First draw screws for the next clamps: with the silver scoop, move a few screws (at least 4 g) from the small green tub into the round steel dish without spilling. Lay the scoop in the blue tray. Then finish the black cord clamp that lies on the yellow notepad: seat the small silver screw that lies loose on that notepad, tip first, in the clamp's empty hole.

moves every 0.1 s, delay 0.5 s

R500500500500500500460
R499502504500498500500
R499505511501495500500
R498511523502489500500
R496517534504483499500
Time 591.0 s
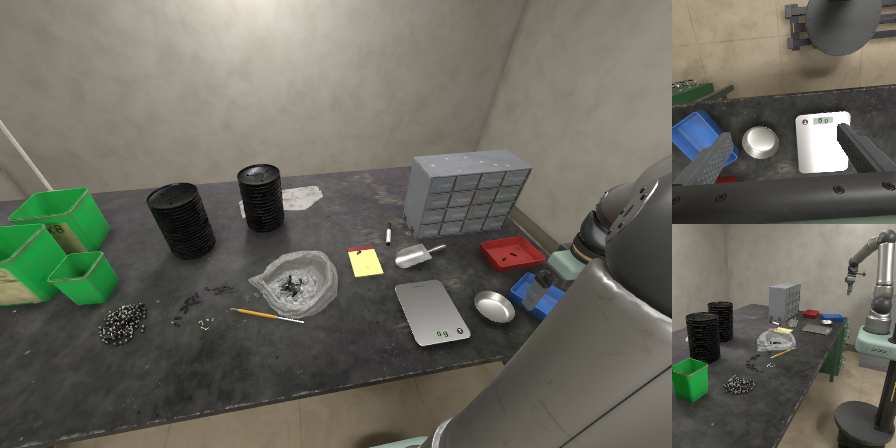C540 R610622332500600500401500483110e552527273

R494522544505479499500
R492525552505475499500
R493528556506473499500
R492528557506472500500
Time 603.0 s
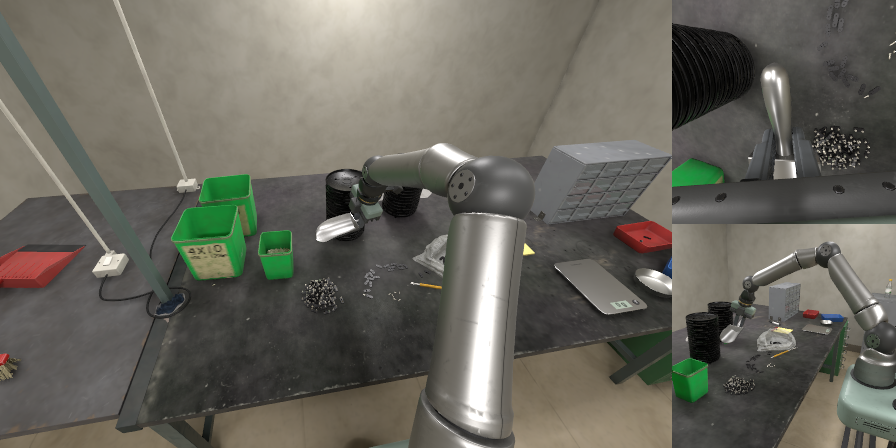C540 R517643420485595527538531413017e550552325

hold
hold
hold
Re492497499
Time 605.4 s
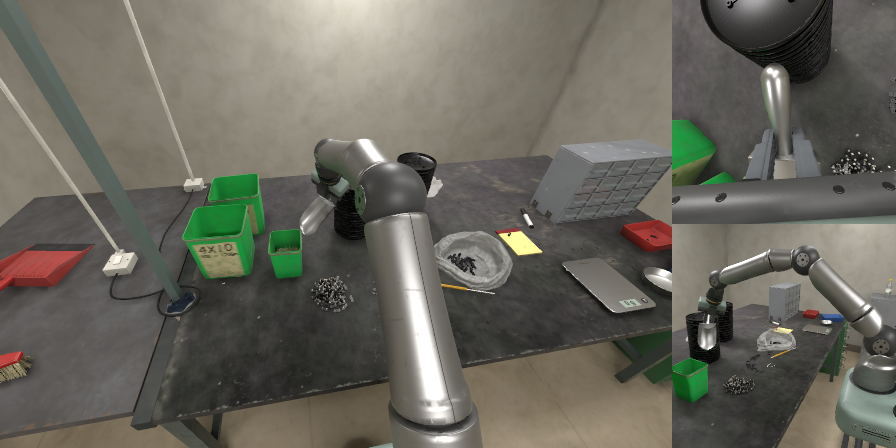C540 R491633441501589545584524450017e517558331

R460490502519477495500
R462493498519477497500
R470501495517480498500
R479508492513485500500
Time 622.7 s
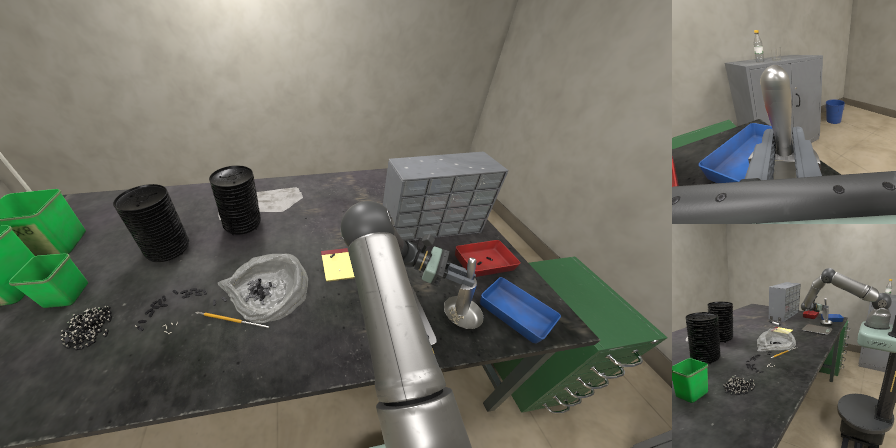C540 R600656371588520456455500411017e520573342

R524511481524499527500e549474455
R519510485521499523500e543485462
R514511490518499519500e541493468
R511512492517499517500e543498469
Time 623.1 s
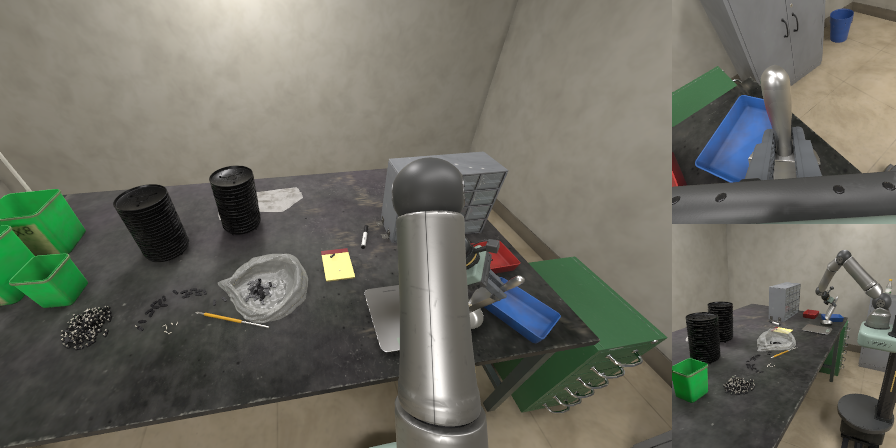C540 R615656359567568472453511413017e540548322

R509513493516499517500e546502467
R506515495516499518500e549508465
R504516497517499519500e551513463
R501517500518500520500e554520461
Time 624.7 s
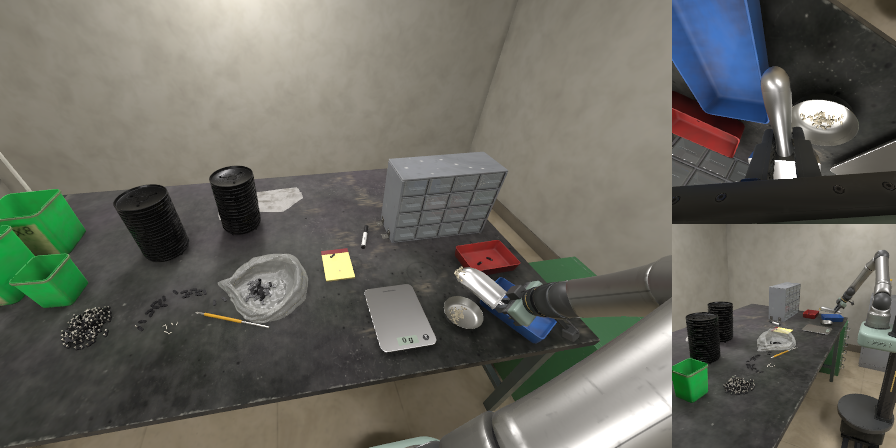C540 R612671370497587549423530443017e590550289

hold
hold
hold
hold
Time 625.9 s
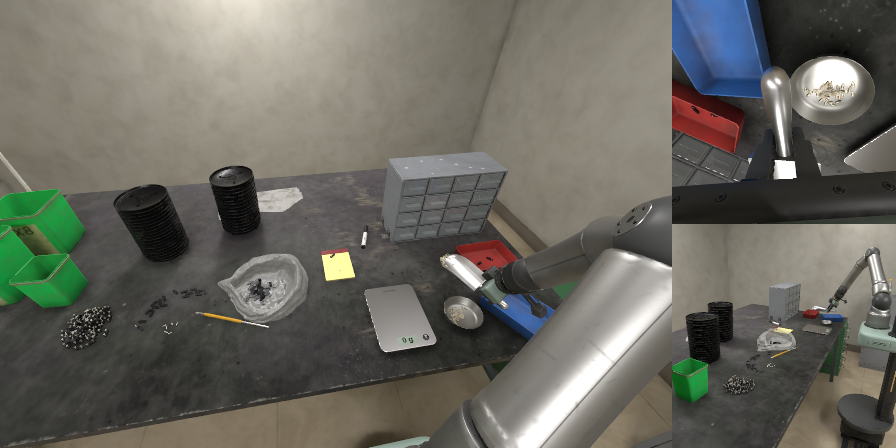C540 R608670376500588548422530446017e584548296

R547499482495500501500
R548498483495500501500e511512505
R549500483495500500500
R546501484494500500500
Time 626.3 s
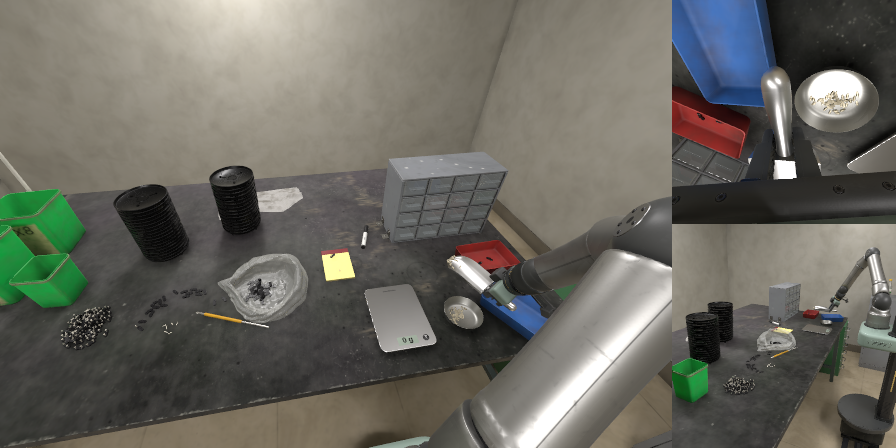C540 R618670372499590544422527444017e585549297

R542503484494500501500
R531509490492500500500
R520516495490500499500
R507523502488500498500
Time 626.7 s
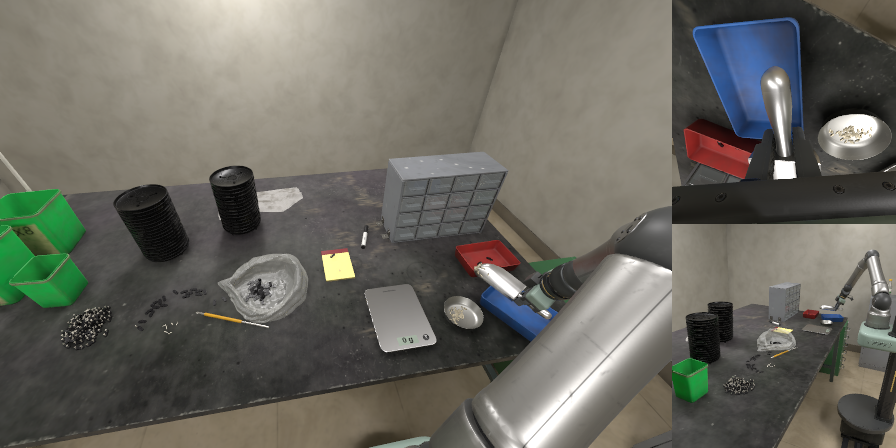C540 R637670366498593537421521442017e590555299

R499527504487501498500
R495526505489501498500
R495522504492500499500
R497516502496500499500
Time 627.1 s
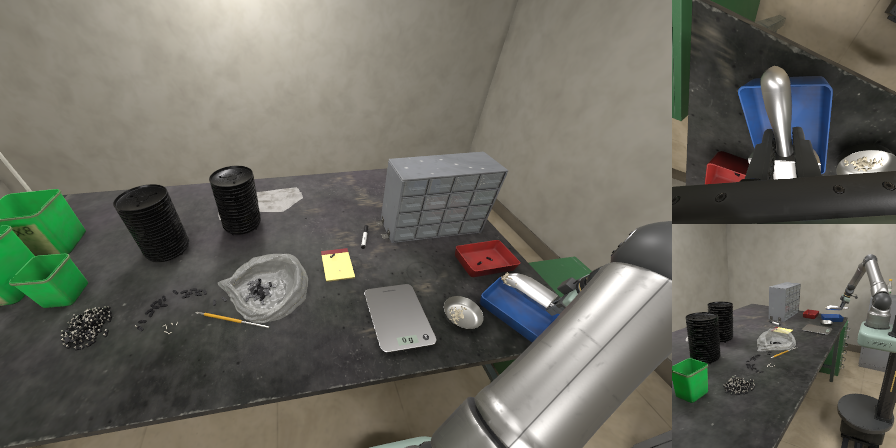C540 R653673360497597526421514440017e595564304

R499510501
R499506500500500500500
R499504500
hold
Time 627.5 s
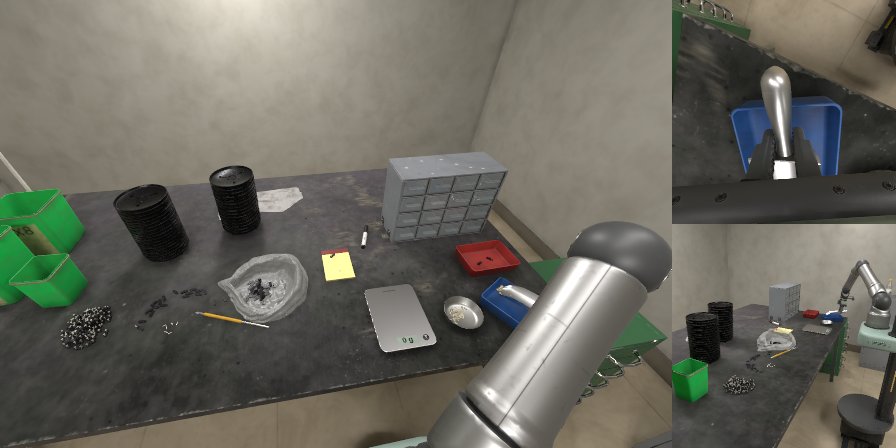C540 R653685361500600507421504439017e593573316

R500500500500500501517
hold
hold
hold
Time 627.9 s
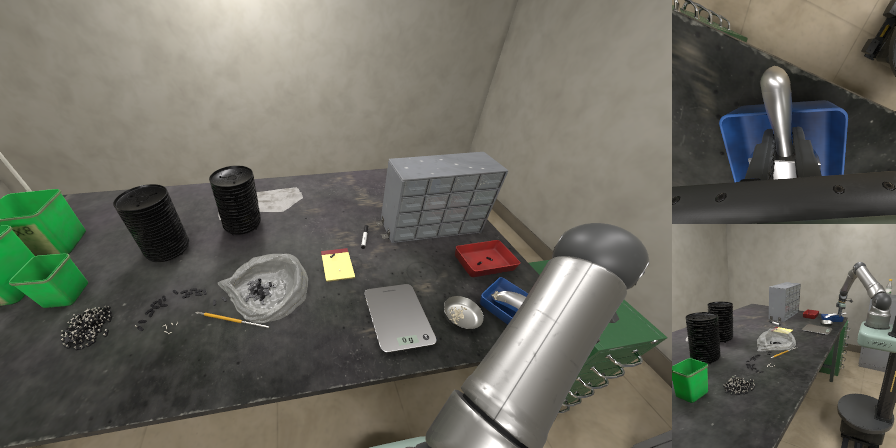C540 R652688362501600506421504439017e593575317

hold
hold
R500496500
R500490500
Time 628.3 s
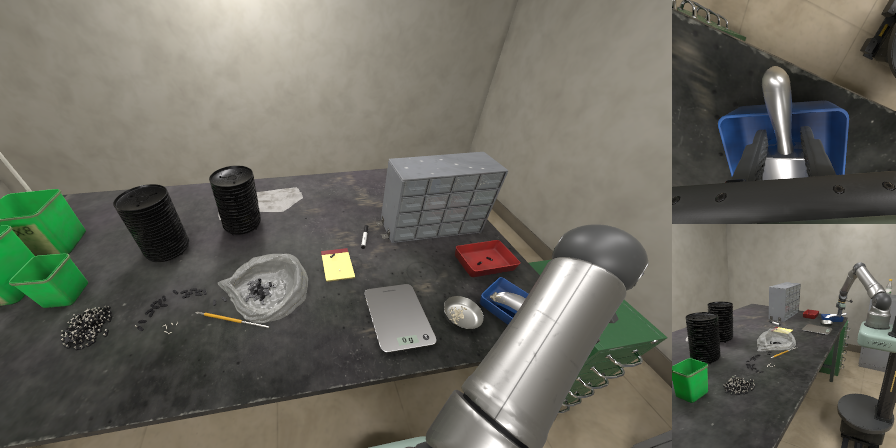C540 R652689362500600506421503439034e594575317

R499482499500499499500
R497477499499498499500
R490475501498494498500
R482478505497489497482
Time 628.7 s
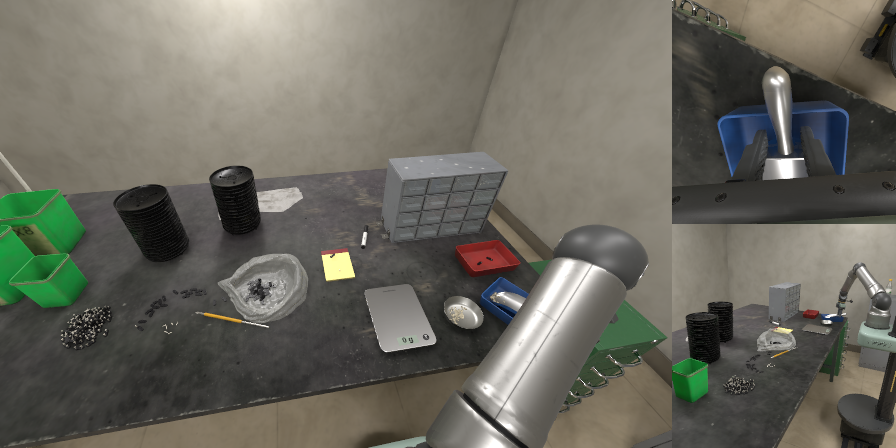C540 R652689362500600506421503439034e594575317

R469486510495482495500
R460494513493476492500
R452499516493472490500
R449502518493469488500
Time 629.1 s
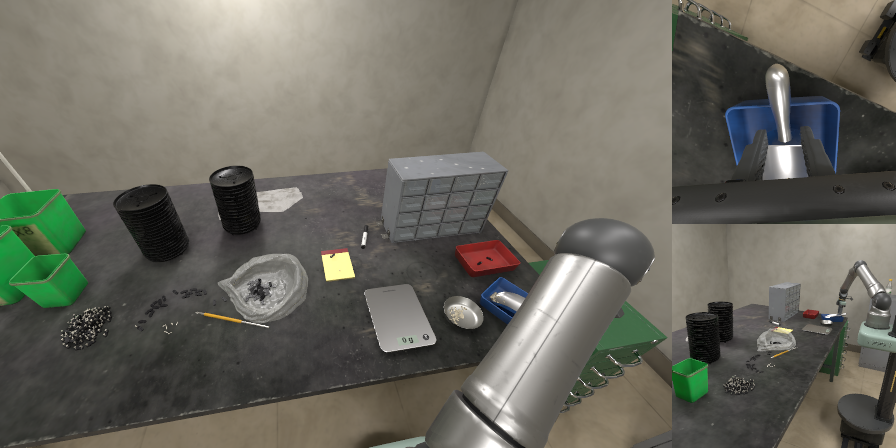C540 R651680361501600505423504437034e590568316

R448503519494468487500e451487516
R447503521496468487500e449489515
R448503521498469487500e447491512
R448503522500469487500
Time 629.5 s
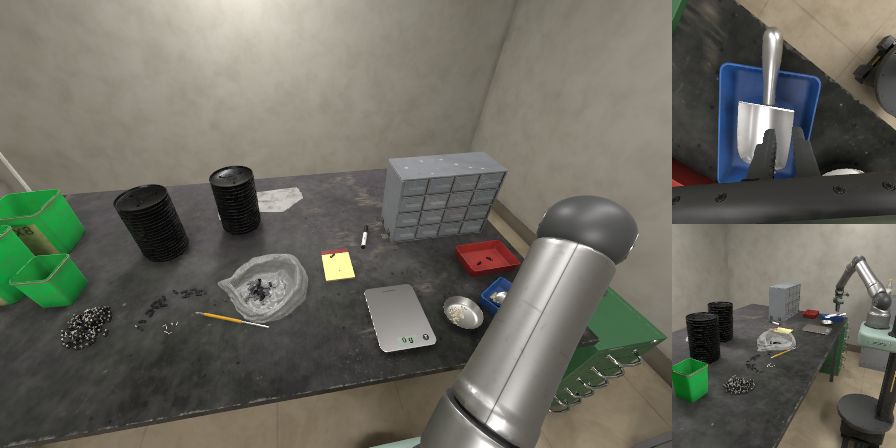C540 R637675366510599499446504416016e576560320

R446503523501468487500
R446502523503468487500
R445502524505469487500
R444503525506469488500
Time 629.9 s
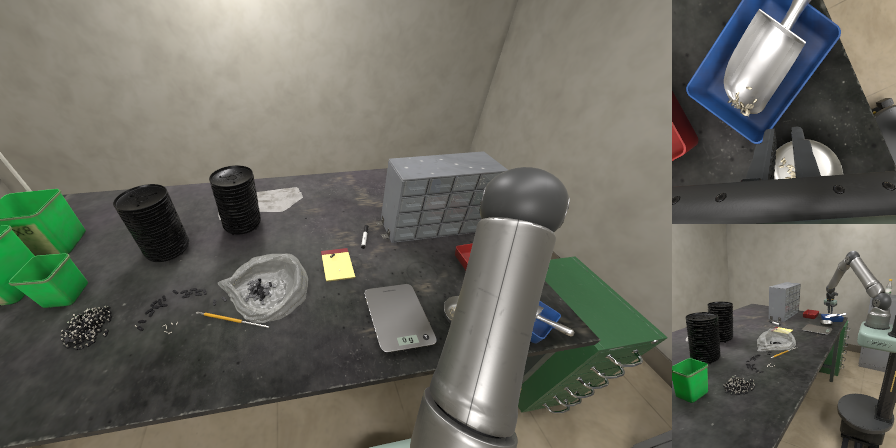C540 R611676376532595503499503400016e553554326

R443503525508468489500
R442502525509468490500e415535496
R440500526511468490500e424539491
R440501526512469492500e436541489
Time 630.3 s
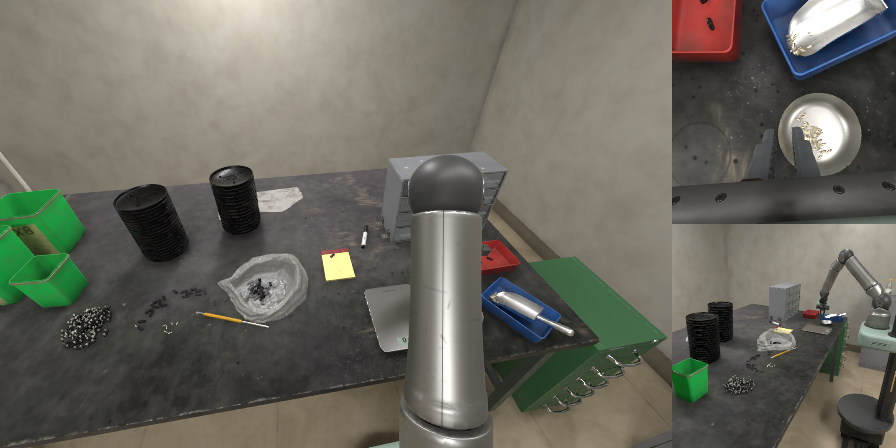C540 R587677386544586526547503412016e525555329

R440501525513469494500e450540490
R438502524513468495500
R438501523514468497500
R438501522514468499500
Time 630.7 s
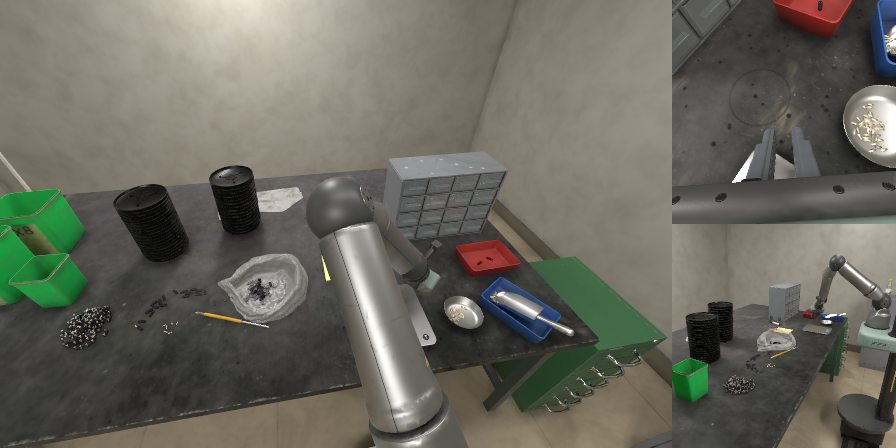C540 R564678396538576553580502440016e489569328

R439502521513469501500
R441505518513470502500
R451509515511475503500
R464513511508482503500
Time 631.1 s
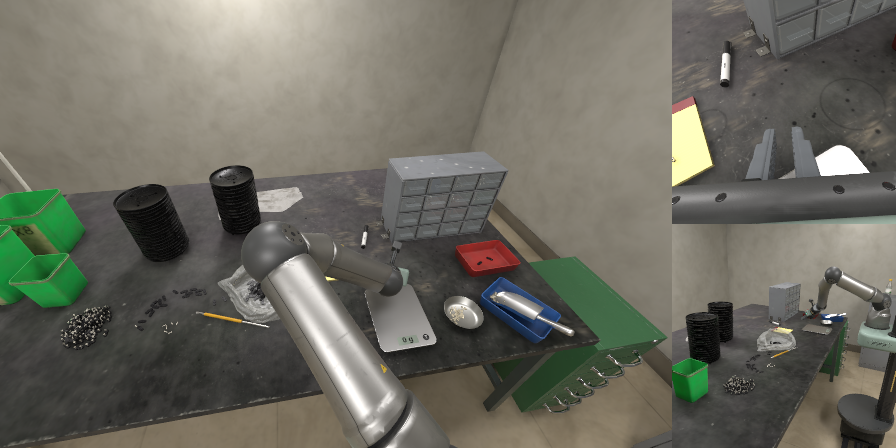C540 R537679407512560579599501484016e471586324

R479516507505489502500
R490518503502494501500
R496514501
R499510500
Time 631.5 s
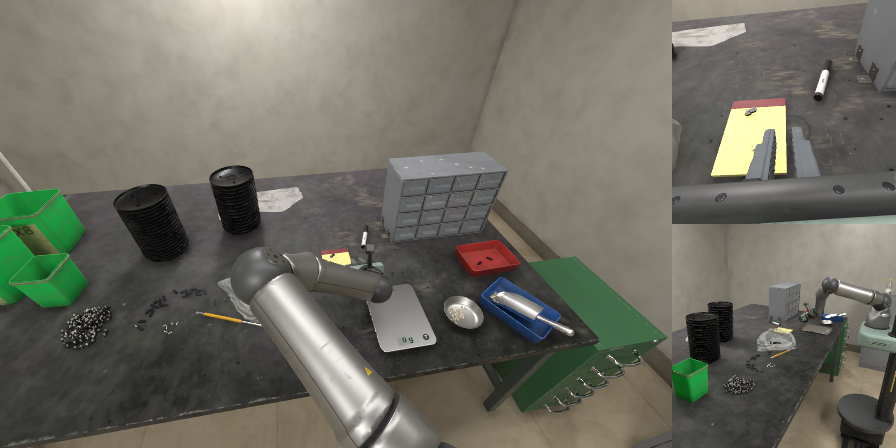C540 R509681416470542585594500533016e468599327

hold
hold
R501500500
hold
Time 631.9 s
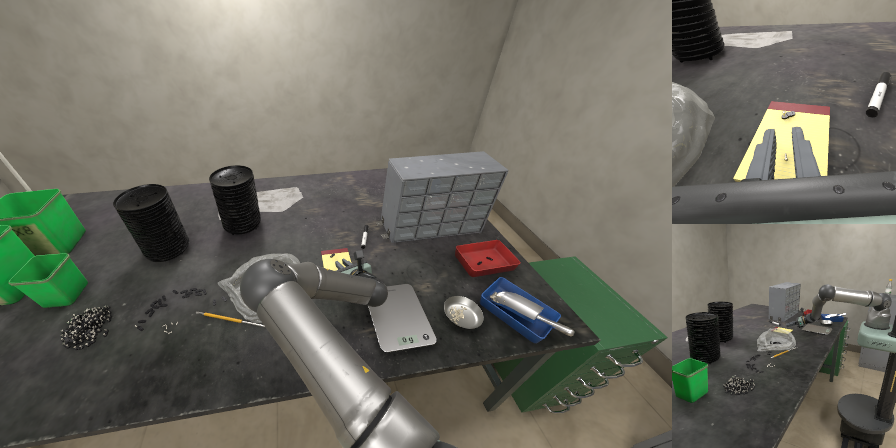C540 R503687417459538583590500544016e469607330

hold
R500502501
R500504501
R500507501
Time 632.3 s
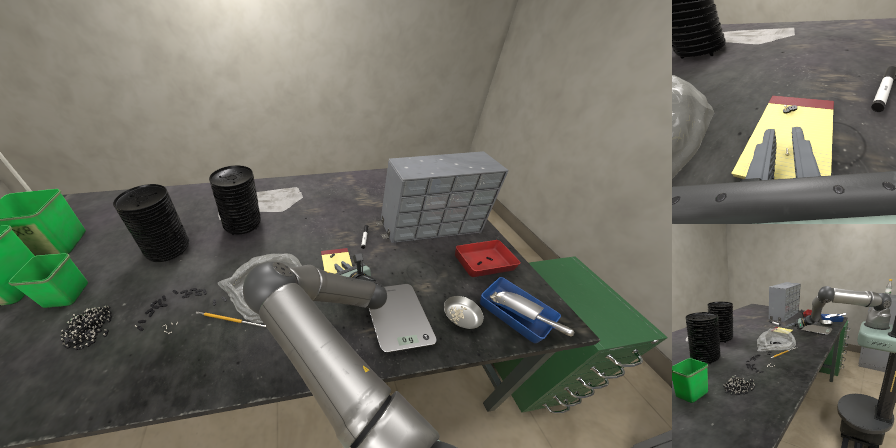C540 R503689417460538583590500544016e469608330

R500509501
R500508501
R500507500
R500506500
R500505500
